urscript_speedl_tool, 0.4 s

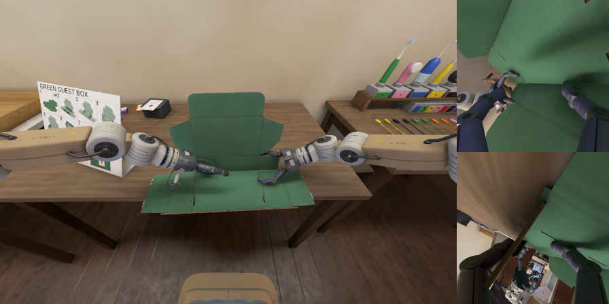R 116 456 372, -85 53 6, 19 41 -89, 54, tips 0 -36 146, 0 35 146. L -43 416 329, 77 62 17, -59 58 57, 90, tips 0 53 146, 0 -54 147. Base. Head 0 44. Camera 485, 0 70 72, 100 0 0

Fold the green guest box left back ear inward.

speedl(in_tool([0.000, 0.000, -0.001, 0.00, 0.00, 0.00]), a=5) # right
rq_move(137) # right
set_thumb([0.000, 0.000, 0.000]) # right
set_index([0.000, 0.000, 0.000]) # right
speedl(in_tool([-0.050, 0.014, 0.029, -0.11, -0.13, -0.29]), a=5) # left
rq_move(73) # left
set_thumb([0.000, 0.000, 0.000]) # left
set_index([0.000, 0.000, 0.000]) # left
set_base([0.000, 0.000, 0.000])
set_head([0.00, 0.00])
